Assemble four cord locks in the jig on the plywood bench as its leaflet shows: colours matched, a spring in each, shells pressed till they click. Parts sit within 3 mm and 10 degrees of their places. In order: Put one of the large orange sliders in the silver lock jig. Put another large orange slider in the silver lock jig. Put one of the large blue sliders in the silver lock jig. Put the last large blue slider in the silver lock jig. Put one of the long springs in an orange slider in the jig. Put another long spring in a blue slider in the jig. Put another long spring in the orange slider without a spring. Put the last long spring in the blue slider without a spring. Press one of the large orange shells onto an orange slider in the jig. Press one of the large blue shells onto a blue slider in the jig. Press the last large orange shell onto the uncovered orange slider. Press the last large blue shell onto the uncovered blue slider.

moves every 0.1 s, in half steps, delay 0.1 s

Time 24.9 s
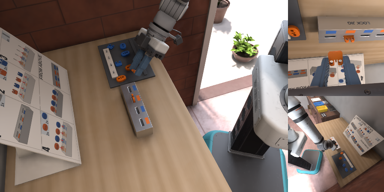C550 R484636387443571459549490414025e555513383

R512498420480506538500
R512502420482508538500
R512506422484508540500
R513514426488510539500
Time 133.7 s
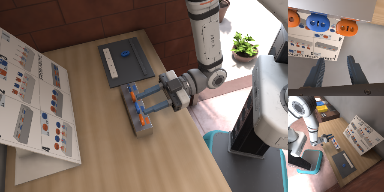C550 R488634355409511461540532414044e530536383

R479486548575464523500
R479490552575464523500
R479494554573464525500
R480496556571462525500
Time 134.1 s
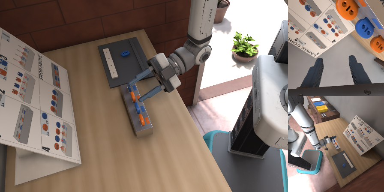C550 R483631364418521448548575454046e542527388

R482498556571460525500
R484498556569458527500
R484500556565456528500
R484502558563454526500
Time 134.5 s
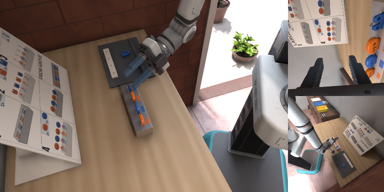C550 R479631377430536439534593516046e548523392

R486504558563454526500
R488506558561452526500
R488508558559450526500
R490512557557448524500
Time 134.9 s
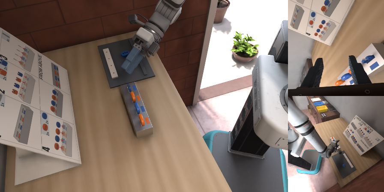C550 R477632389443552436504579561046e549524394

R492516557555446525500
R492518557553444523500
R492520557550442521500
R494520557550442519500
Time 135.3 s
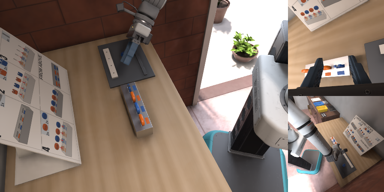C550 R475635400455565439469553579046e547526396

R496522555548440517500
R494520555544438516500
R494522557542438514500
R496524557541436512500
